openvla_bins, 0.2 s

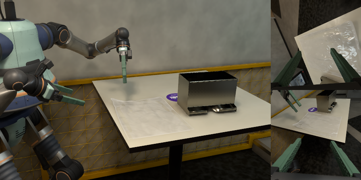R -217 24 1029, 63 23 74, 61 45 -65, 80. L -51 -59 1340, 6 95 -31, -1 32 95, 80. Camera 1322, 1 -94 -35

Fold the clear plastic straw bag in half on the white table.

128 128 128 128 128 128 255 126 141 129 153 196 110 255
